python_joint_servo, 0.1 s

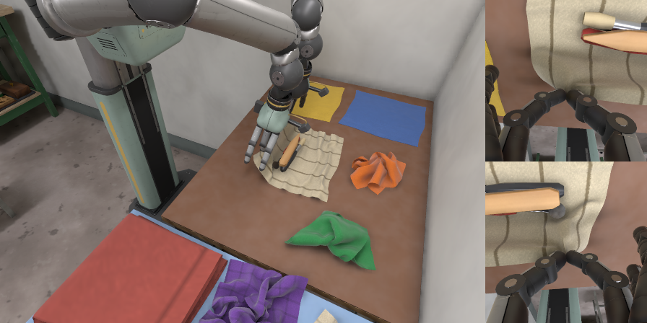R joints 107 14 -123 94 -63 23 -101, 496 -76 885, -16 -2 -99, 0 -100 2, 0, tips 0 -9 145, 23 78 145, 0 7 147, -23 77 145. L joints 104 19 -118 96 -68 18 -104, 494 101 884, -15 1 -99, 0 -100 -1, 0, tips 0 9 145, 23 -78 145, 0 -7 147, -23 -87 141. Torso joints 723. Base. Camera 726 -655 1429, -34 63 -70, 89 45 -2
right.servo_j([1.860, 0.243, -2.142, 1.647, -1.101, 0.395, -1.771])
right.gripper.move(0.000)
right.move_thumb(0.000, -0.009, 0.145)
right.move_index(0.023, 0.078, 0.145)
right.move_middle(0.000, 0.007, 0.147)
right.move_ring(-0.023, 0.077, 0.145)
left.servo_j([1.810, 0.339, -2.066, 1.684, -1.185, 0.320, -1.822])
left.gripper.move(0.000)
left.move_thumb(0.000, 0.009, 0.145)
left.move_index(0.023, -0.078, 0.145)
left.move_middle(0.000, -0.007, 0.147)
left.move_ring(-0.023, -0.087, 0.141)
torso.move(0.723)
base.move(0.000, 0.000, 0.000)

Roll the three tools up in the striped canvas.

right.servo_j([1.854, 0.209, -2.157, 1.544, -1.121, 0.494, -1.842])
right.move_thumb(0.000, 0.007, 0.137)
right.move_middle(0.000, -0.018, 0.133)
left.servo_j([1.807, 0.304, -2.077, 1.580, -1.209, 0.411, -1.893])
left.move_thumb(0.000, -0.008, 0.137)
left.move_middle(0.000, 0.019, 0.133)
left.move_ring(-0.023, -0.090, 0.140)
